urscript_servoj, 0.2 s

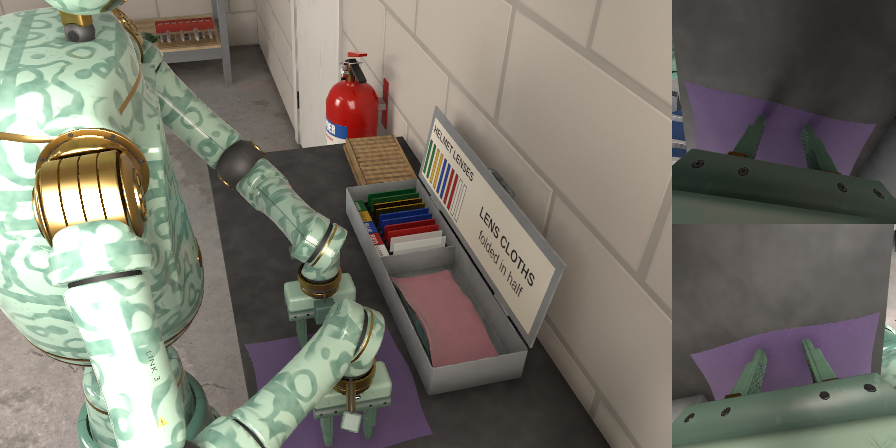R joints 7 43 -25 117 82 -121 -11, 327 -289 15, -1 -1 -100, -100 2 1, 50. L joints 44 -5 -75 82 78 -120 27, 331 -92 17, 0 0 -100, 100 -1 0, 50. Torso joints 415. Base. Camera 154 -893 861, 20 78 -59, 97 -24 0
servoj([0.1308, 0.7428, -0.4435, 2.0416, 1.4241, -2.1146, -0.1949]) # right
rq_move(138) # right
servoj([0.7608, -0.0913, -1.3124, 1.4315, 1.3583, -2.0899, 0.4718]) # left
rq_move(139) # left
set_torso([0.415])
set_base([0.000, 0.000, 0.0000])

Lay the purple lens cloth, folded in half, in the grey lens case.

servoj([0.1292, 0.7392, -0.4435, 2.0340, 1.4152, -2.1067, -0.2038]) # right
servoj([0.7574, -0.0906, -1.3140, 1.4261, 1.3496, -2.0800, 0.4632]) # left
